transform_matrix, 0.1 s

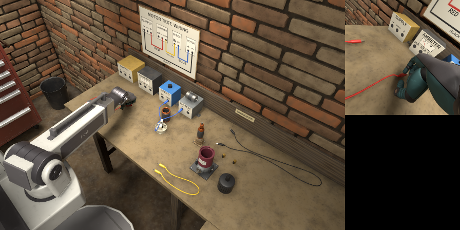R 616 267 884, -7 16 -99, 92 40 0, 7, tips 18 29 104, 18 66 105, 6 36 87, -8 32 78, -18 32 71. Base. Camera 23 -653 1957, 50 46 -74, 69 -73 1
matrix: -0.390 0.918 -0.069 0.616 0.905 0.396 0.158 0.267 0.172 -0.001 -0.985 0.884; gripper: 0.007; thumb: 0.018 0.029 0.104; index: 0.018 0.066 0.105; middle: 0.006 0.036 0.087; ring: -0.008 0.032 0.078; little: -0.018 0.032 0.071
base: 0.000 0.000 0.000

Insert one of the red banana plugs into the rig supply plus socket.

matrix: -0.252 0.967 -0.044 0.611 0.952 0.256 0.165 0.268 0.171 0.000 -0.985 0.885; gripper: 0.008; index: 0.017 0.066 0.105; ring: -0.009 0.032 0.077
